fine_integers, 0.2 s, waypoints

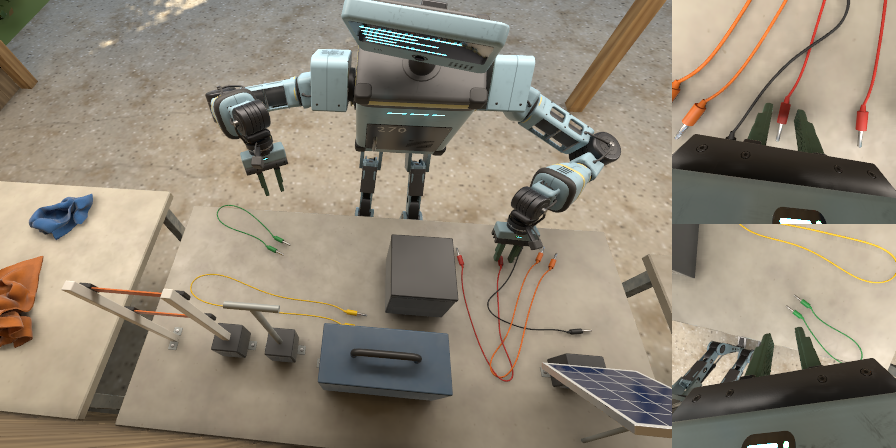R 387 -380 231, 31 15 -94, 42 -91 0, 31. L 451 315 30, 34 -1 -94, -4 -100 0, 32. Base. Camera 932 -137 997, -50 -7 -86, -9 100 -2
38692,-38049,23078,-29477,-6549,-5268,3126,45063,31532,3043,30854,-581,5465,3152,0,0,0

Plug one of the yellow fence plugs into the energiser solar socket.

38695,-38056,23082,-29480,-6549,-5270,3126,45060,31535,1542,30837,-745,5503,3152,4,2,-1
